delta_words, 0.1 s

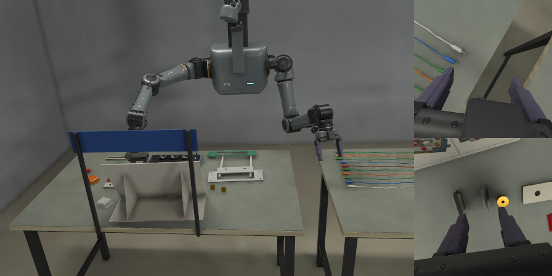R -397 870 1608, 1 100 0, -99 1 13, 50. L 519 808 1524, 10 91 -41, -97 0 -23, 94. Base. Camera 958, -3 40 91, 100 7 0

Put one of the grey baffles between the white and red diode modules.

R left 9 down 9 near 10 tipleft 1 L right 0
